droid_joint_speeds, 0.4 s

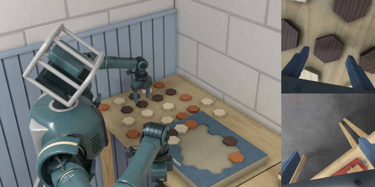R joints 116 66 -91 127 -68 102 -117, 330 -252 264, 0 0 -100, 0 100 0, 110. L joints 112 94 -127 74 92 -76 -75, 311 658 45, -2 1 -100, 83 56 -1, 69. Torso joints 427. Base. Camera 274 -1179 1153, 2 86 -51, 100 -4 -4

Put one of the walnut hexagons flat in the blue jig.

[0.00, 0.00, 0.00, 0.00, 0.00, 0.00, 0.00, 0.00, -0.05, -0.03, -0.05, -0.03, 0.05, 0.08, -0.02, 0.38, 0.000, 0.000, 0.000, 0.000]
